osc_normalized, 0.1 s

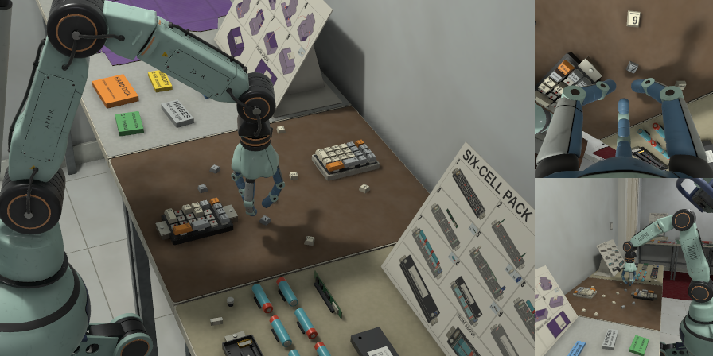R 392 -107 62, 0 0 -100, 40 -92 0, 26, tips 0 -22 146, 18 10 146, -18 10 146. Base. Camera -119 -1418 1199, 30 74 -61, 93 -37 1

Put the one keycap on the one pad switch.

[0.111, -0.108, 0.001, -0.003, 0.003, 0.175, 0.61, 0.000, 0.000, 0.000, 0.000, 0.000, 0.000, 0.000, 0.000, 0.000, 0.000, 0.000, 0.000]
